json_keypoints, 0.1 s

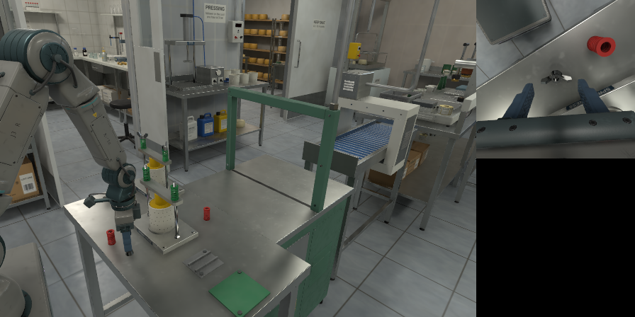R 391 182 55, 0 0 -100, 29 96 0, 66. Base. Camera 196 -613 663, 55 73 -40, 81 -59 4
{"arm": {"points": [390.9, 181.9, 175.4, 378.9, 141.4, 55.2, 403.6, 223.4, 55.6]}, "base": [0.0, 0.0, 0.000]}

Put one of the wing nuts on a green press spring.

{"arm": {"points": [392.6, 182.4, 160.3, 379.3, 142.4, 40.0, 404.7, 224.2, 40.6]}}
